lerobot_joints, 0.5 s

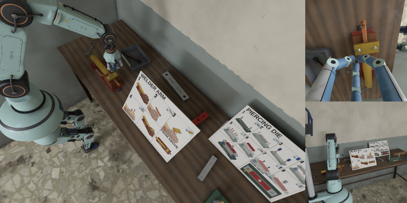R joints 11 18 104 3 50 -157, 452 -84 131, 0 1 -100, -81 58 1, 8, tips 0 -12 146, 11 6 146, -11 6 146. Torso joints 262. Base. Camera 213 -737 930, 32 36 -88, 81 -59 6
{"j1.pos": 10.7, "j2.pos": 17.8, "j3.pos": 103.7, "j4.pos": 2.9, "j5.pos": 50.2, "j6.pos": -156.9, "grip.pos": 6, "thumb_x.pos": 0.0, "thumb_y.pos": -11.6, "thumb_z.pos": 146.3, "index_x.pos": 10.5, "index_y.pos": 5.9, "index_z.pos": 146.2, "middle_x.pos": -10.6, "middle_y.pos": 5.9, "middle_z.pos": 146.1, "t1.pos": 262.0, "forward.pos": 0.0, "left.pos": 0.0, "turn_left.pos": 0.0}

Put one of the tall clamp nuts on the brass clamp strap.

{"j1.pos": 12.2, "j2.pos": 18.1, "j3.pos": 105.7, "j4.pos": 2.5, "j5.pos": 48.2, "j6.pos": -165.0, "grip.pos": 0, "thumb_x.pos": 0.0, "thumb_y.pos": -2.2, "thumb_z.pos": 141.6, "index_x.pos": -1.6, "index_y.pos": -0.6, "index_z.pos": 139.0, "middle_x.pos": 1.7, "middle_y.pos": -0.5, "middle_z.pos": 138.8, "t1.pos": 262.0, "forward.pos": 0.1, "left.pos": 0.0, "turn_left.pos": 0.0}
